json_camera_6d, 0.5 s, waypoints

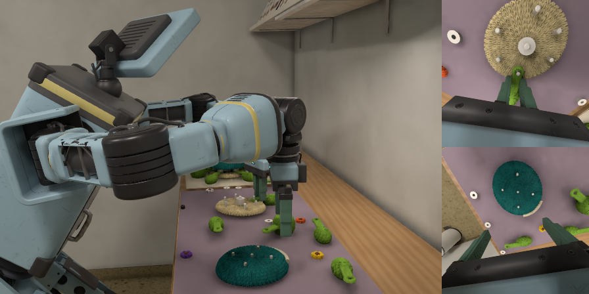R 124 143 815, 4 98 18, 6 -19 98, 110. L 121 150 1251, 2 98 19, -46 -16 87, 18. Base. Camera 440, -3 -98 -19
{"right": {"position": [0.124, 0.143, 0.815], "rotation": [-0.998, 0.025, 0.062, 0.057, -0.185, 0.981], "gripper": 0.110}, "left": {"position": [0.121, 0.150, 1.251], "rotation": [-0.887, 0.108, -0.448, -0.460, -0.156, 0.874], "gripper": 0.018}, "base": [0.000, 0.000, 0.000]}

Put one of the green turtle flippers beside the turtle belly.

{"right": {"position": [0.124, 0.144, 0.816], "rotation": [-0.998, 0.024, 0.062, 0.057, -0.185, 0.981], "gripper": 0.110}, "left": {"position": [0.121, 0.146, 1.250], "rotation": [-0.888, 0.106, -0.448, -0.460, -0.156, 0.874], "gripper": 0.028}, "base": [0.000, 0.000, 0.000]}
